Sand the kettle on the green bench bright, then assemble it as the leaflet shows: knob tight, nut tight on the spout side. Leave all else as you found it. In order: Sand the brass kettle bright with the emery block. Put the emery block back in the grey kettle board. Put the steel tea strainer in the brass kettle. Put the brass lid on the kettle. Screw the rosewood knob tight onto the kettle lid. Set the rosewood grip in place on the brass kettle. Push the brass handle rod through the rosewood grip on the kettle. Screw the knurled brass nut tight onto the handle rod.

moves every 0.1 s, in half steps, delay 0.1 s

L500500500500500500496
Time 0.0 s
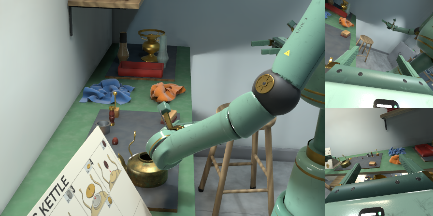C524 R596610646401507490490500599110e677576591 L526626507544507589586467460110e554577436

R493502495502500498500 L492496497494496503500
R482504484501498494494 L477490495485488508490
R464508468503494488500 L454484489471478513500
R444512454506492481495 L431476482458468521490
R431516444507490477500 L417470477450462524500
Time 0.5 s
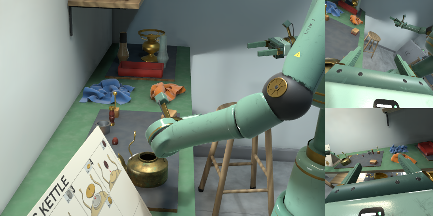C524 R588612640402517486486498599099e677577589 L517623505529530591593470480086e558575424

R426518438507490475495 L413466476451460526490
R424520436507490473500 L412464474449460526500e492464449
R426520438507490473494e481504512 L416462474451460526496e480462464
R426518438507490473500e474504519 L427466478458466523500e473466479
R426518438507490473495e467504528 L448476482470476516500
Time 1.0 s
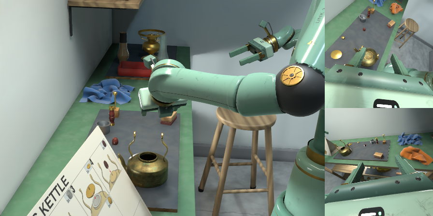C524 R570617625410538480477497597088e674578591 L496614499490567573597491521072e556567412

R426518438507488473500e457506531 L468486488481484510500
R426518438507488473495 L487494495
R426518438507490473500
R427518440507490473496
R431516442507490475500
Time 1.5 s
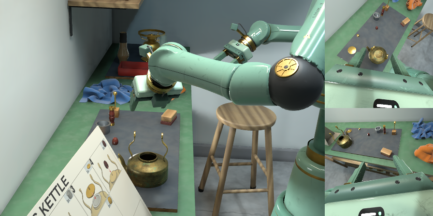C524 R547623606426562474466498594074e656580599 L490612497479574564595501531072e553564411

R433514443507490475500e414508504
R446512454506492479500
R464508468504494485500
R482504484503496492500
R493500495502498498503
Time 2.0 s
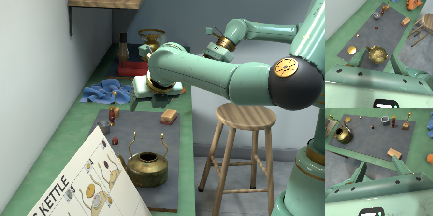C524 R534626596439574473459500591074e639581600 L490612497479574564595500531072e553563411

hold
R502498500500500500495
hold
hold
R500500500
B502497502
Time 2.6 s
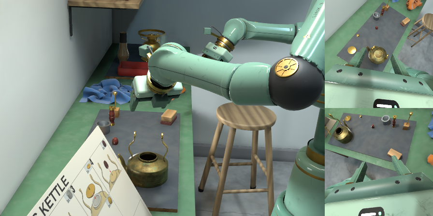C524 R534626595439574473459500591072e639581600 L490612497479574564595500531072e553563411

B506490509
B511481518
B517472526
B522465532
B526459538
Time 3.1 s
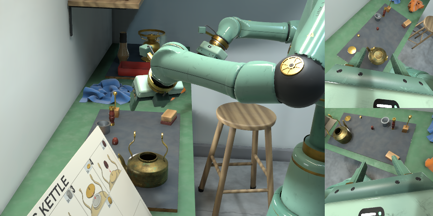C524 R528626601441574469454500589072e630581614 L490612500475574562593500537072e558563420

B529454544
B531451547
B532450546
B532451545
B529455542
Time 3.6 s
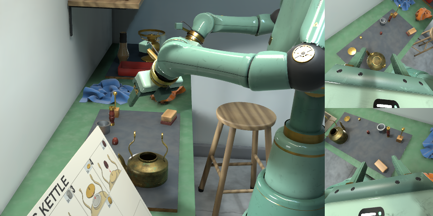C524 R508626614447574460440500580072e606581645 L487612508465574557586500551072e568563441

B525459538
B521466532
B516474524
B510483516
B505492507
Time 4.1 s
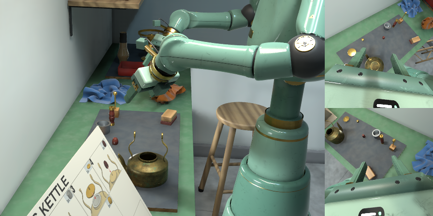C524 R492626621452574454430500572072e588581661 L484612514459574553579500561072e573563454

hold
hold
hold
hold
hold
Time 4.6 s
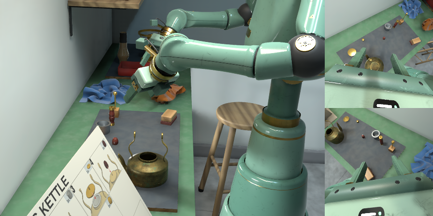C524 R491626621452574453430500571072e588581662 L484612514458574552579500562072e573563455

hold
hold
Re500508504 L500498500e500506496
R500498500 Le499510494
Re499514508 Le499510492
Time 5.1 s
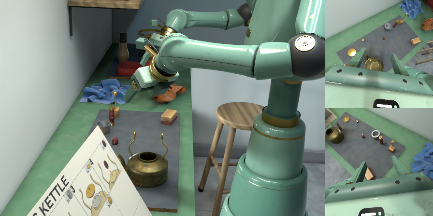C524 R491626621452574453430500572072e588582662 L484612514458574552579500562072e572564454

Re499514508 L500496500e497510492
Re499518508 Le497514492
Re497522508 Le497516492
Re497524510 Le497518490
R500498502e495526513 Le495518491
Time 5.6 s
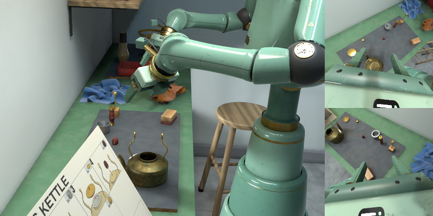C524 R491626621452574453430500571072e587588665 L484612514458574552578500562072e572568452

Re495528513 L500498500e495520489
Re493528513 Le495522489
Re491530513 Le493524489
Re490532515 Le493524489
Re490532515 Le491524489
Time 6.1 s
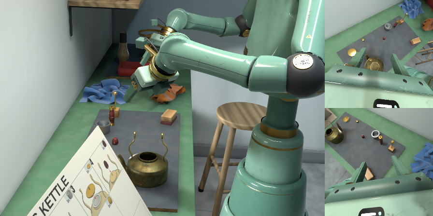C524 R491626621452574454430500572072e586594667 L484612514458574552578500562072e570573450

Re487532514 L500498500e491524489
Re487530514 Le491524489
Re486530516 Le491524491
Re485530514 Le489524491
Re485530514 Le489524491
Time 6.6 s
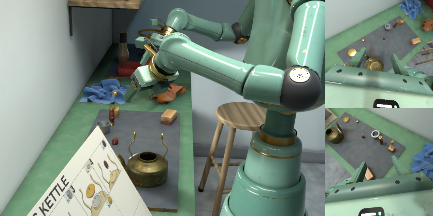C524 R491625621452574454430500572072e582604672 L484612514458574552578500562072e568581446

Re484530514 Le489524491
Re484530514 Le489524491
Re482530514 Le487524491
Re482530514 L498500500e487524493
R500500500e479528512 Le487524493
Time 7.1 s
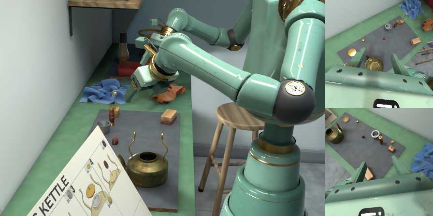C524 R491625621452574454430500572072e577612676 L484612514458574552578500562072e564588444

Re479528512 Le487524493
Re477528513 Le487526493
Re477528513 Le485526494
Re475528511 Le485524494
R500500502e475526511 Le485526496
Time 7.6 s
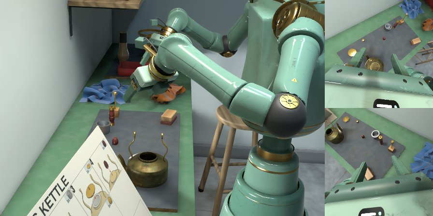C524 R491625621452574453430500571072e571620679 L484612514458574552578501562072e561594442

Re477522511 Le485522496
Re481518508 Le490518497
Re485514506 Le492514497
Re486512504 Le492514499
Re488512503 Le492512499
